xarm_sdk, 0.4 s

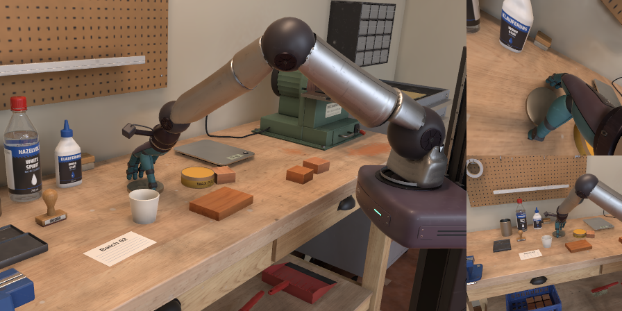R 654 -247 15, 8 3 -100, 48 -88 1, 96, tips 15 -18 119, 21 112 121, 4 113 122, -13 113 118, -28 110 99. Camera 565 968 490, -11 -95 -30, -99 10 5
arm.set_servo_cartesian([653.6, -247.0, 14.6, 179.2, -5.0, 28.5])
arm.set_gripper_position(850)
arm.move_thumb(15.0, -18.0, 119.3)
arm.move_index(21.5, 112.0, 120.5)
arm.move_middle(3.9, 113.0, 122.1)
arm.move_ring(-12.5, 112.8, 118.3)
arm.move_little(-27.9, 109.8, 98.6)

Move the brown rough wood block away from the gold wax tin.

arm.set_servo_cartesian([647.3, -249.9, 43.9, 179.2, -5.0, 28.5])
arm.set_gripper_position(833)
arm.move_thumb(15.0, -8.2, 124.2)
arm.move_index(21.5, 101.0, 125.5)
arm.move_middle(3.9, 99.7, 125.2)
arm.move_ring(-12.5, 100.9, 121.3)
arm.move_little(-28.0, 97.2, 106.3)
